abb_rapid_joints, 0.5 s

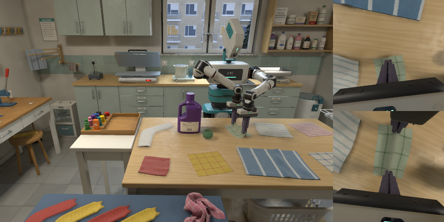R joints 110 9 -122 97 -71 60 -114, 419 -19 37, 0 0 -100, 20 -98 0, 3. L joints 89 1 -99 52 -85 82 62, 567 8 36, 1 -1 -100, 19 -98 1, 3. Torso joints 377. Base. Camera 1808 -534 681, -93 0 -37, 0 100 0
T_ROB_R: MoveAbsJ [110.2,9.2,-122.2,97.4,-71.3,60.2,-114.1], vmax, fine, tool0;
T_ROB_R: g_MoveTo 2.7;
T_ROB_L: MoveAbsJ [89.2,0.9,-99.3,51.7,-84.9,81.7,61.8], vmax, fine, tool0;
T_ROB_L: g_MoveTo 2.7;
Set_torso [376.8];
Set_base [0.0,0.0,0.0];

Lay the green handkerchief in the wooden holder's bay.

T_ROB_R: MoveAbsJ [115.5,11.4,-116.9,97.9,-66.1,67.1,-116.0], vmax, fine, tool0;
T_ROB_R: g_MoveTo 0.1;
T_ROB_L: MoveAbsJ [94.8,1.6,-96.7,52.7,-82.3,87.3,61.9], vmax, fine, tool0;
T_ROB_L: g_MoveTo 0.0;
Set_base [0.2,0.0,0.0];
